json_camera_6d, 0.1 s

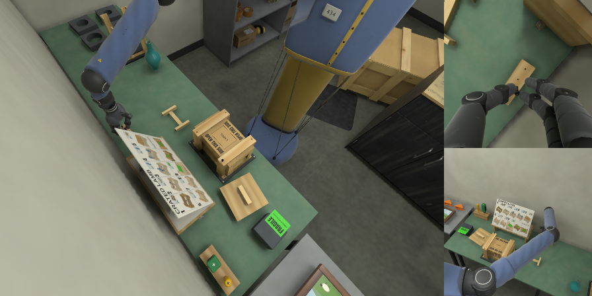R -504 -102 1047, -7 42 90, -29 86 -42, 9, tips 0 -15 176, 15 22 178, -15 11 177. Base. Camera 1059, 6 -43 -90
{"arm": {"position": [-0.504, -0.102, 1.047], "rotation": [0.954, 0.291, -0.067, -0.291, 0.859, -0.422], "gripper": 0.009, "thumb": [0.000, -0.015, 0.176], "index": [0.015, 0.022, 0.178], "middle": [-0.015, 0.011, 0.177]}, "base": [0.000, 0.000, 0.000]}

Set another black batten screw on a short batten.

{"arm": {"position": [-0.486, -0.123, 0.997], "rotation": [0.970, 0.238, -0.042, -0.232, 0.875, -0.425], "gripper": 0.006, "thumb": [0.000, -0.014, 0.175], "index": [0.015, 0.022, 0.178], "middle": [-0.015, 0.009, 0.176]}, "base": [0.000, 0.000, 0.000]}
